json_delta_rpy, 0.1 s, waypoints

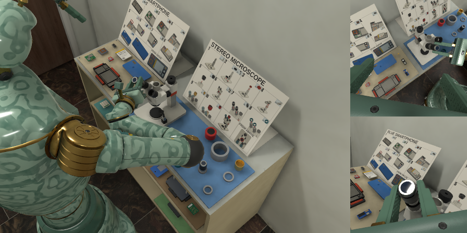R 459 -18 245, 89 44 -13, 45 -78 43, 28. L 453 175 496, 40 -46 -79, -85 -50 -14, 110. Base. Camera -123 -657 1139, 48 37 -80, 61 -79 0

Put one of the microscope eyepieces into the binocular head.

{"right": {"position": {"x": 3.3, "y": -0.3, "z": -4.5}, "rotation": {"roll": -1.0, "pitch": 0.4, "yaw": -0.5}, "grip": 0.00}, "left": {"position": {"x": 0.0, "y": -0.2, "z": 0.1}, "rotation": {"roll": -0.2, "pitch": 0.0, "yaw": 0.0}}, "base": {"forward": -0.3, "left": -0.3, "turn_left": 0.0}}
